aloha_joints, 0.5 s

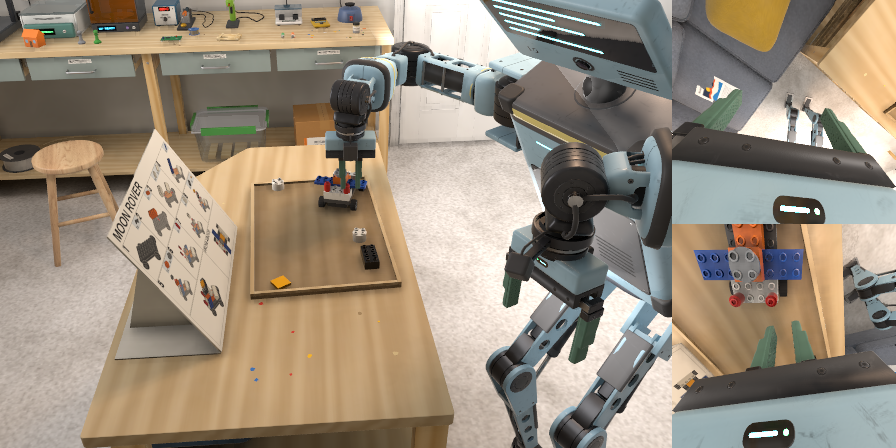R joints 113 85 -82 122 -89 93 -24, 391 -418 927, 0 0 -100, -88 48 0, 22. L joints -16 134 56 99 120 -88 43, 496 283 1081, 0 0 -100, 0 -100 0, 110. Torso joints 388. Camera 1013 702 1628, -39 -75 -54, -88 47 -2
[-0.281, 2.341, 0.980, 1.723, 2.091, -1.530, 0.750, 1.00, 1.980, 1.475, -1.430, 2.129, -1.548, 1.620, -0.418, 0.20, 0.388]

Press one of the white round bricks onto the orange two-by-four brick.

[-0.281, 2.341, 0.980, 1.725, 2.091, -1.529, 0.751, 1.00, 1.964, 1.244, -1.541, 2.155, -1.637, 1.536, -0.062, 0.38, 0.388]
